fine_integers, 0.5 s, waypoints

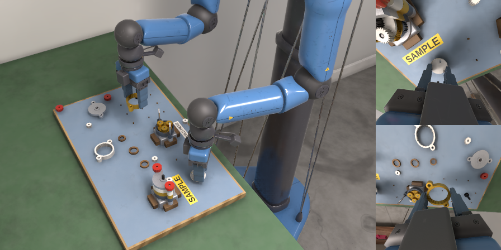R 427 -90 143, 0 0 -100, 28 -96 0, 57. L 361 186 50, 0 1 -100, -67 -74 -1, 32. Base. Camera 779 864 1004, -35 -63 -70, -87 49 0
42718,-8995,14322,-31092,-4364,-25,5748,36080,18614,5032,-29264,11264,17,3220,0,0,0

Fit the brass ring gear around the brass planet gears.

39134,-3349,14403,-28525,-13255,-41,4751,36068,18619,5065,-29263,11263,12,42,0,3,0
